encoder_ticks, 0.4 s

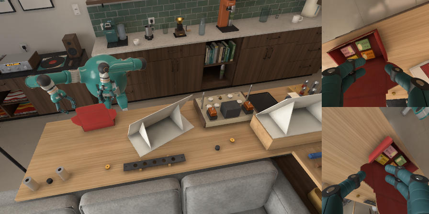R joints 142 81 -80 87 118 -93 -88, 557 -234 1058, 17 27 -95, -65 75 10, 38, tips 0 -28 146, 12 27 147, -12 27 147. L joints 142 49 -73 80 -72 94 127, 551 8 1047, 16 -18 -97, 51 86 -8, 37, tips 0 28 146, 12 -27 147, -12 -27 147. Torso joints 327. Base. Camera 1585 131 1854, -71 17 -68, 30 95 -7
3664,2971,1135,3039,3388,993,1043,38,0,-28,146,12,27,147,-12,27,147,3666,2600,1222,2959,1228,3116,3488,37,0,28,146,12,-27,147,-12,-27,147,327,0,0,2048

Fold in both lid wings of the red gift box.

3655,2904,1150,2900,3396,983,904,29,0,-24,145,12,23,146,-12,23,146,3636,2574,1280,2728,1242,3138,3019,21,0,20,144,12,-21,146,-12,-21,146,326,0,0,2048
